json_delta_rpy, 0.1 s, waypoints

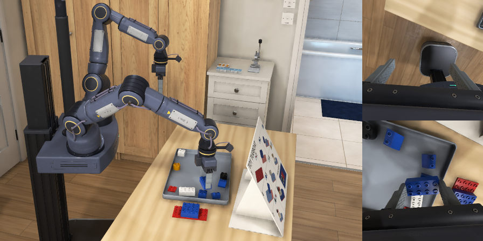R 564 -350 893, 0 0 -100, 19 -98 0, 62. L 375 234 1069, 0 0 -100, 0 -100 0, 110. Camera 413 -1752 1798, 3 91 -42, 100 -2 2

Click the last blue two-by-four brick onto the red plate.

{"right": {"position": {"x": -2.5, "y": -30.1, "z": -0.1}, "rotation": {"roll": 0.0, "pitch": 0.0, "yaw": -4.9}, "grip": 0.48}, "left": {"position": {"x": -0.2, "y": 0.5, "z": 0.0}, "rotation": {"roll": -0.1, "pitch": 0.0, "yaw": 0.4}}}
